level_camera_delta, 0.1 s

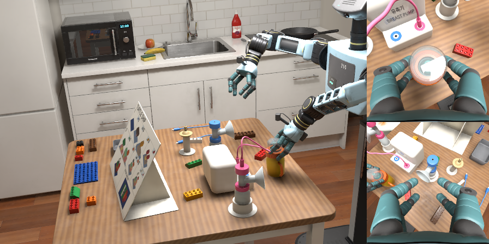R 187 619 1707, -45 76 -46, -72 0 70, 36, tips 18 -26 131, 19 26 131, -19 26 131, -19 -26 131. L 302 776 1477, -57 81 16, 28 1 96, 50, tips 19 33 130, 19 -34 130, -19 -39 131, -19 38 131. Base. Camera 880, -3 40 92, 100 6 0

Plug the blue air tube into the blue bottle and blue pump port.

R499500500500500500501t500500499i500500500m500500500r500500500 L500503500500500499534t499522500i500480500m500484500r500515500 B500500500
